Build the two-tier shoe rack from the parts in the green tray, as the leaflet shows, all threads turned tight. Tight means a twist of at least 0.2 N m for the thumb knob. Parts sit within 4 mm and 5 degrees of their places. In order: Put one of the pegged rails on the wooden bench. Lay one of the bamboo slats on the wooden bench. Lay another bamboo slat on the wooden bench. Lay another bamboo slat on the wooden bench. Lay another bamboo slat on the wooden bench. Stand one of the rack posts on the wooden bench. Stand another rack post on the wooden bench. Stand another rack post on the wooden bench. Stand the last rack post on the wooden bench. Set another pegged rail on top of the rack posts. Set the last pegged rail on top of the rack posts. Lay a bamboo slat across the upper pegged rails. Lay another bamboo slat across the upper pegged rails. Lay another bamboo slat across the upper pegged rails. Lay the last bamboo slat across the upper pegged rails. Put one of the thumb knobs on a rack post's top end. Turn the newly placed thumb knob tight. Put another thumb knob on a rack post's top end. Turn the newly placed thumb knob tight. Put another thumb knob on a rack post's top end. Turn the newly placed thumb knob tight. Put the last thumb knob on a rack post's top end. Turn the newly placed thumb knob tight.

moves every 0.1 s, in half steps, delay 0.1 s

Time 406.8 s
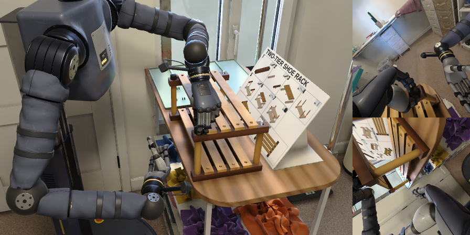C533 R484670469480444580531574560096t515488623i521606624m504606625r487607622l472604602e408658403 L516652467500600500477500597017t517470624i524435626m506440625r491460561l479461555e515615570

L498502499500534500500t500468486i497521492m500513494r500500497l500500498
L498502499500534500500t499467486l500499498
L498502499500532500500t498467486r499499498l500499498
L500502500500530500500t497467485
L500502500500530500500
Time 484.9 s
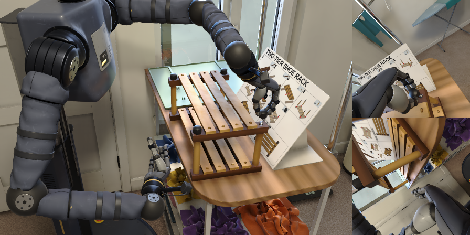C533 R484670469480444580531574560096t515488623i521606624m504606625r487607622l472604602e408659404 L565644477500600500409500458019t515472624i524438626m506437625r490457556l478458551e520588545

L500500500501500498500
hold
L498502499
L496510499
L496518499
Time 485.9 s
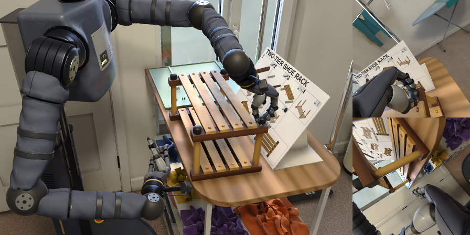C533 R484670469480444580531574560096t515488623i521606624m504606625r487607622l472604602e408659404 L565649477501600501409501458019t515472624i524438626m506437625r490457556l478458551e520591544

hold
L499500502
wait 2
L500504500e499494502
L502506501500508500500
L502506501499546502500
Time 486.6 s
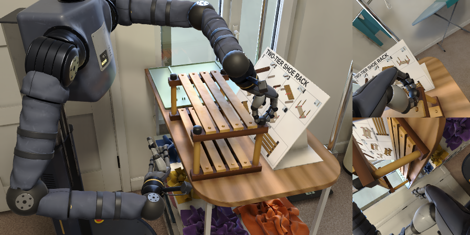C533 R484670469480444580531574560096t515488623i521606624m504606625r487607622l472604602e408659404 L565650477501600500409501458019t515471624i524438626m506437625r490457556l478458551e520591544

L501506503499588502500e507492580
L500506504500610500500
L500506504500612500500
L500506504500604500500e496496571
L501506503500594500500
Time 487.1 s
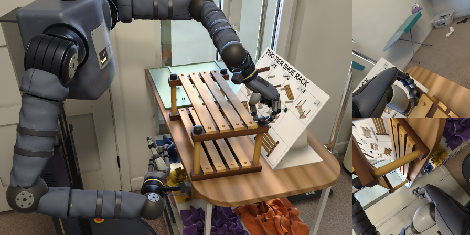C533 R483670469479444580531574560096t515488623i521606624m504606625r487607622l472604602e408658404 L565650477500600500405500531019t515471624i524438626m506437625r490457556l478458551e521590562

L502506501500586500500e496500533
L502506501499578502500
L503506503499574502500
L503506503500572500500
L504506501500574500500
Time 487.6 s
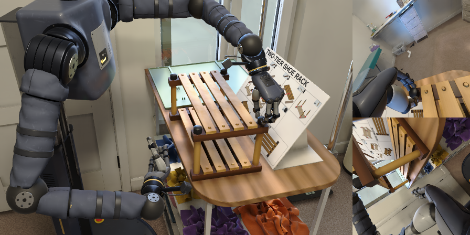C533 R483670469480444580531574560096t515488623i521606624m504606625r487607622l472604602e408658404 L565650477500600501453499588019t515472624i524438626m506437625r490457556l478458551e520591570

L502504501500578500500e500554461
L502506501499580502500
L504506501499582502500
L504506501500584500500t500484495m500506498
L502504501500564500500t500492498i499505499m500503499
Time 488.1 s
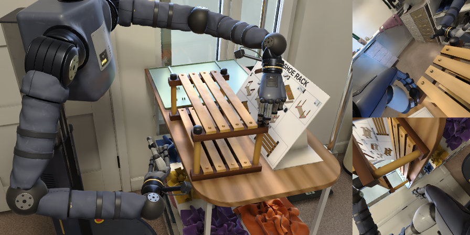C533 R484670469480444580532574560096t515488623i521606624m504606625r487607622l472604602e408658404 L565650477500600500522499598019t516472624i524437626m506437625r490457556l478458551e520601557

L502500501500530500500t500501500i499500500m500499500
Lt500502500i500498500m500498500
Lt500503500i500497500m500497500
Lt500503500i500497500m500497500
hold
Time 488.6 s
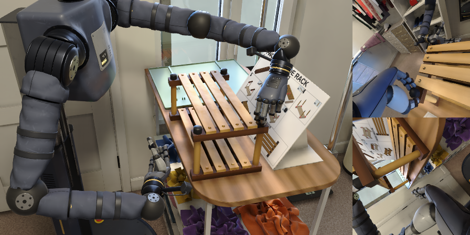C533 R484670469480444580531574560096t515488623i521606624m504606625r487607622l472604602e408658404 L565650477501600500549500587024t516474624i524435626m506435625r490457556l478458551e520600546

Lt500501500
Li500499500
L500494500
L500484500t500499500
L500482500i500497500r500501502l500501501
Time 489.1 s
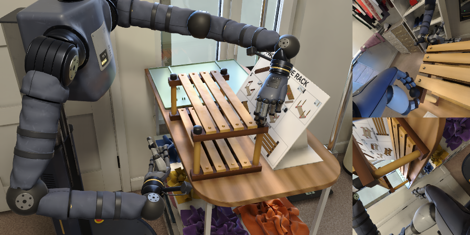C533 R484670469480444580531574560096t515488623i521606624m504606625r487607622l472604602e408658404 L565650477501600500549499587028t516476624i523433626m506433625r490457556l478458551e520600546

Lt499499500i500498499m500499500r500503503l501503503
Lt499500500r500502506l500501504
Lr500501504l500501503
Lm501500500r500500507l500501506
L500500500500478500500t500496500i500504500m501504500l501501505
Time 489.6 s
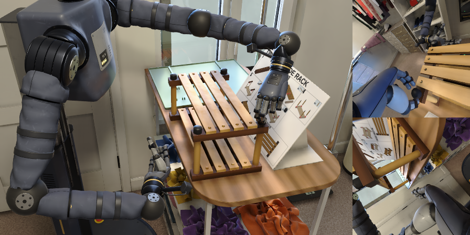C533 R484670469480444580531574560096t515488623i521606624m504606625r487607622l472604602e408658404 L565648477501600500549499587029t515475624i523431625m506432625r490460561l478460555e520599546

L499498502500444500500
L499498504500422500500t500496500m500505500
L499498504498418499500t500499500m499500500e499494585
L497498501498418499500t500496499i500501500m500502499r500500499
L498500499498418499500t500499500i500499500m500501500r500500499
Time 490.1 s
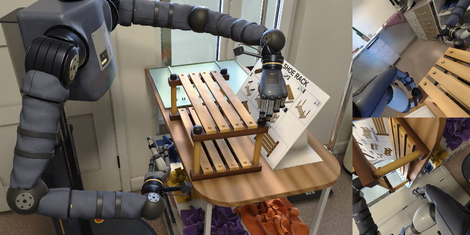C533 R484670469480444580531574560096t515488623i521606624m504606625r487607622l472604602e408658404 L566647478501600501501499600020t515471624i523435625m506436625r490460566l479461560e520600563

L497500497498422499500t500494498i500502499m500504499l500500499
L499500497500424500500t500502501i500499501m500499501
L498500499499420502500t500499500i500499500m500499500l500499500
L500500500498418499500t500496499i500502499m500502499r500500499l500500499
L501500498498416499500i500503499r500500498l500499498
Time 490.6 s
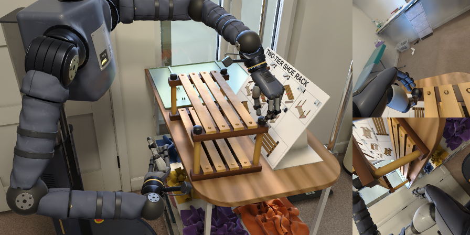C533 R484670469480444580531574560096t515488623i521606624m504606625r487607622l472604602e408658404 L565647478500600501434500575018t515469624i523434625m506437625r490460565l479461559e520593570

L500500496500406500500t500495499r500500497
L501500498500396500500t500498500m500501500l501499498
L501500498500392500500r500499498l501500498
L501500498502392501500t500499500i500501500m500501500r500499498e498508396
L499502497502392501500t500507502i500500501m500497501r500500502l500501503
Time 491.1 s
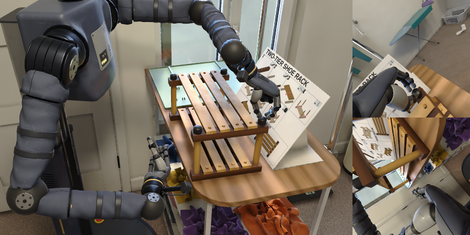C533 R484670469479444580531574560096t515488623i521606624m504606625r487607622l472604602e408658404 L565647477501600499400501497010t515464623i523437624m506440624r490460562l479460556e521593556

L499502497502392501500t500508502r500500502l500502503e482510388
L498502499502394501500t500508502m500497501
L498502499502404501500t500503501r500500502l500500502
L496510500501440503500t500499500l500499501
L497514501501484503500r500500502
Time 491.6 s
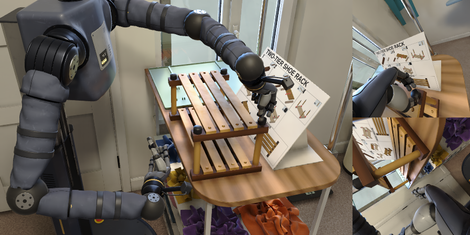C533 R484670469480444580531574560096t515488623i521606624m504606625r487607622l472604602e408658404 L566647477501600500445501416019t515471625i524437625m506437625r490459564l479462559e516596528

L499510502500538500500
L499508502500580500500t500498499e529492585
L499508504499600502500m500500501e530486604
L499508504501606503500e522494608
L499508502501610503500t499497499
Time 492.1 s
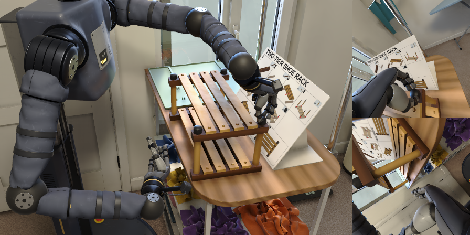C533 R483670469480444580532574560096t515488623i521606624m504606625r487607622l472604602e408658404 L565648477501600500418501442018t515471625i524437625m506437624r490459566l479461560e519595539

L499508502501610503500m500499502
L499508504499608502500t499496499
L499508504499608502500e495498588
L499508504499602502500t499496500m501499502
L501508503499592502500t498496500
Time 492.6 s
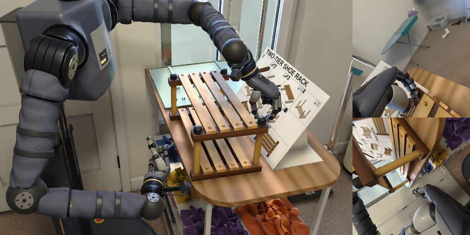C533 R483670469479444580532574560096t515488623i521606624m504606625r487607622l472604602e408658404 L565648477501600501407501537018t516471624i524437625m506438625r490459566l479461560e520594564

L501508503499586502500m501499501
L501510503499582502500t498496499
L501510503499580502500
L501510503499580502500m500499501
L501510503500582500500
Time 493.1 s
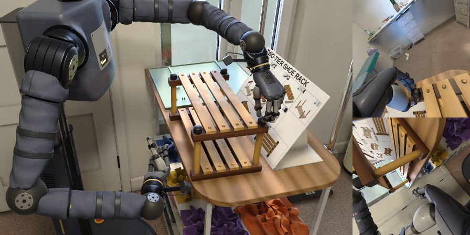C533 R483670469479444580532574560096t515488623i521606624m504606625r487607622l472604602e408658404 L565648477501600501460500591017t516469625i524437625m507437626r490459566l479461560e519597570

L502508501500584500500t498497499
L502508501499586502500
L502510501501586503500i500501500m500499500
L500504500500568500500t498498499
L500494500500536500500i500502500
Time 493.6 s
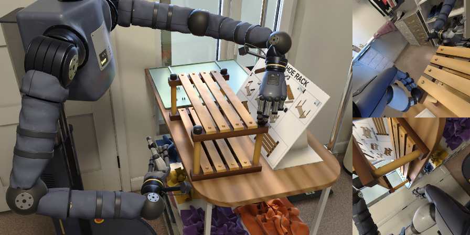C533 R483670469480444580532574560096t515488623i521606624m504606625r487607622l472604602e408658404 L565649477500600500534499594016t515468624i524436626m507437626r490459566l479461560e520601552

L501490503
Lt499500500m500501500
L499498502t501502501
Li500499500
Lt501502501
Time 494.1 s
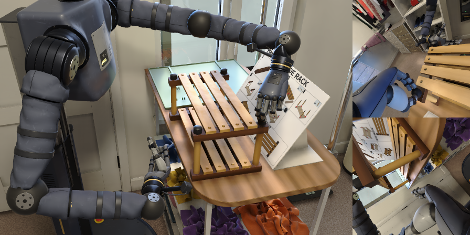C533 R484670469480444580531574560096t515488623i521606624m504606625r487607622l472604602e408658404 L566647478500600500548499588015t514467624i524438626m507437626r490459566l479461560e520599546

Lt501501500
L500500500500494500500
L499500502500464500500
L499500502500432500500
L499500504498418499500e500500599
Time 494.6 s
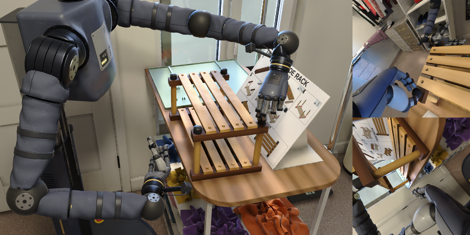C533 R484670469480444580531574560096t515488623i521606624m504606625r487607622l472604602e408658404 L566647477500600501538499592017t515469624i524437626m507437626r490459566l479461560e520601550

L497498501498416499500
L498498499498418499500
L497500497498420499500
L498500499498422499500e499480523
L500500500500422500500
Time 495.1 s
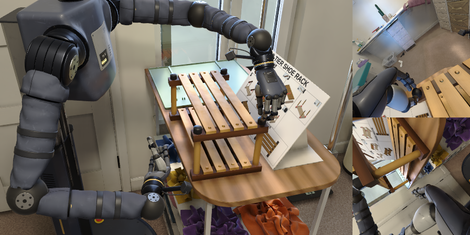C533 R484670469479444580531574560096t515488623i521606624m504606625r487607622l472604602e408658404 L565647478500600501464499593017t515469624i524437626m507437626r490459566l479461560e519597570

L500500500500418500500
L499500497498412499500
L499500497500406500500
L501500498500398500500
L501500496501390498500
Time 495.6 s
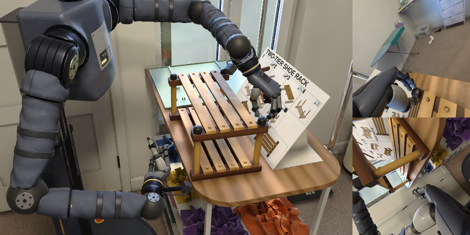C533 R484670469479444580531574560096t515488623i521606624m504606625r487607622l472604602e408658404 L565648478500600500409500541017t515469624i524437626m507437626r490459566l479461560e520594566

L501500498503386499500e499502399
L499500497502386501500
L499500497502386501500
L496504499502400501500
L496512500502442501500
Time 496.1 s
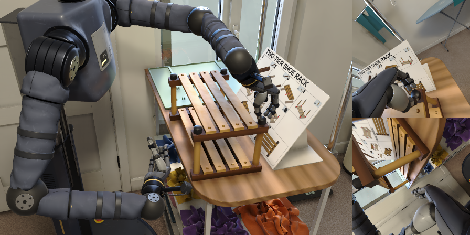C533 R484670469480444580531574560096t515488623i521606624m504606625r487607622l472604602e408659404 L566647477501600500418501443017t515469624i524437626m507437626r490459566l479461560e519597540

L497514501501494503500e497500492
L499510504499550502500e514494553
L499510504499590502500e520494590
L499510504501606503500e516502607
L499508504501608503500
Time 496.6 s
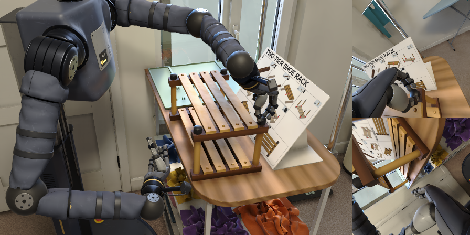C533 R483670469479444580532574560096t515488623i521606624m504606625r487607622l472604602e408658404 L565648477501600500413501451017t516470624i524437626m506438625r490459566l479461560e519596542

L499508502501608503500t498499500
L499508502501608503500
L500510504499606502500t497498500m500498501e494502575
L500510504499600502500e492502559
L502508505499592502500e494506538
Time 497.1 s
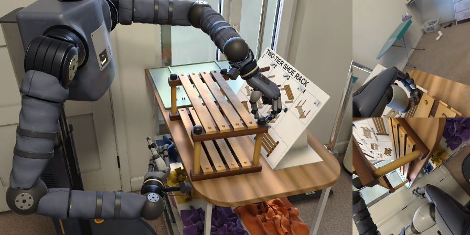C533 R483670469480444580532574560096t515488623i521606624m504606625r487607622l472604602e408658404 L565648477500600501411500545017t516470624i524437626m506438625r490459566l479461560e520597566

L503510503499584502500t497499500e497510518
L503510503500582500500
L505508504500582500500
L506508502499580502500t496499500
L506508502499584502500
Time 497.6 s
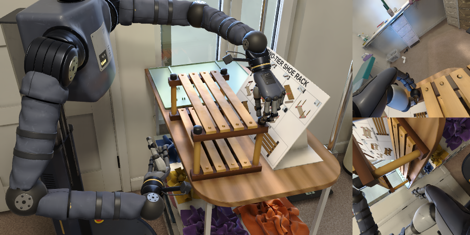C533 R483670469479444580532574560096t515488623i521606624m504606625r487607622l472604602e408659404 L565649477501600501469499595017t516469625i524437626m506437625r490459566l479461560e519599569

L504508501499590502500
L504504500497580501500t496499499
L503496499497546501500i500502499
L500490500t498499499
hold
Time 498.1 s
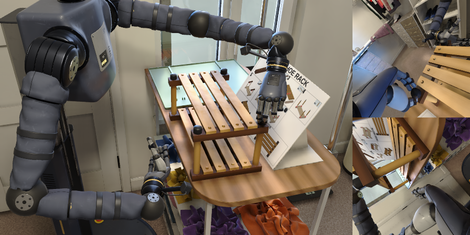C533 R484670469480444580531574560096t515488623i521606624m504606625r487607622l472604602e408659404 L566648477501600500533500594017t513469624i524436626m506436626r490459566l479461560e520602553

Lt502501500m500501499
Lt503501500
Li500499501m500501500
hold
L500500500500498500500
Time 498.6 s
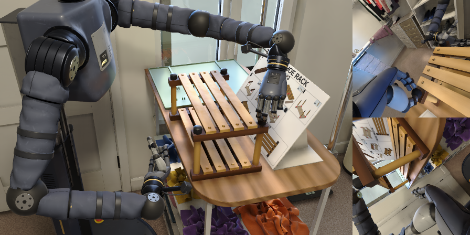C533 R484670469480444580531574560096t515488623i521606624m504606625r487607622l472604602e408659404 L565647477501600500534500594016t515469624i524437625m506437625r490459566l479461560e520602553

L499500502500468500500e499498540
L501500503500430500500
L499500504500412500500
L497500501498414499500
L498498499498420499500e497470546
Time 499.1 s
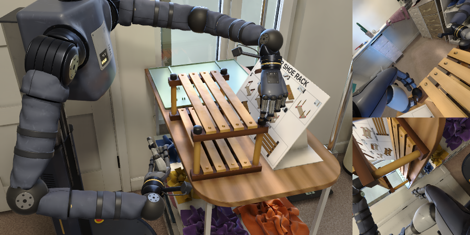C533 R484670469480444580531574560096t515488623i521606624m504606625r487607622l472604602e408658404 L566648478500600501493499600017t515469624i524437626m506437626r490459566l479461560e520601565

L497500497500420500500e499474525
L499500497500420500500
L499500497498418499500
L500500500498412499500
L498500499500404500500
